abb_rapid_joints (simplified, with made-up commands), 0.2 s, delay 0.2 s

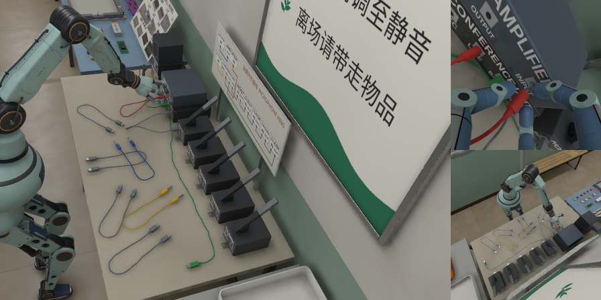R joints -26 35 109 41 -32 36, 601 223 113, 81 5 -59, 32 -87 37, 27, tips 0 -23 146, 16 9 145, -20 12 147. Torso joints 258. Base. Camera 128 -1348 1358, 34 64 -69, 93 -36 13
MoveAbsJ [-26.1,35.2,109.2,41.3,-31.9,36.4], v10, fine, tool0;
g_MoveTo 26.8;
Set_thumb [0.0,-22.5,146.3];
Set_index [16.3,9.2,145.5];
Set_middle [-19.6,11.9,146.8];
Set_torso [257.6];
Set_base [0.0,0.0,0.0];

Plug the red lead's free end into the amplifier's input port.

MoveAbsJ [-27.7,37.8,112.3,37.0,-43.0,42.0], v100, fine, tool0;
g_MoveTo 30.7;
Set_thumb [0.0,-23.4,146.3];
Set_index [20.3,11.8,146.8];
Set_middle [-20.8,12.6,146.8];
